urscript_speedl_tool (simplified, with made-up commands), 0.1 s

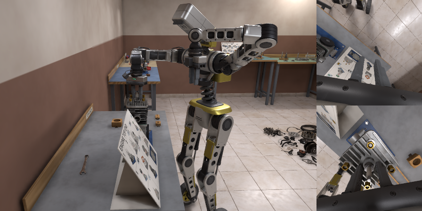R -118 384 1311, 0 100 0, -90 0 43, 32. L 167 250 1107, 0 100 0, 50 0 -87, 24. Base. Camera 1431, 0 32 95, 100 0 0

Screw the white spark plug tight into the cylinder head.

right: speedl(in_tool([0.000, 0.000, 0.000, 0.00, 0.00, -2.23]), a=5)
right: rq_move(181)
left: speedl(in_tool([0.000, 0.000, 0.000, 0.00, 0.00, 0.00]), a=5)
left: rq_move(200)
set_base([0.000, 0.000, 0.00])
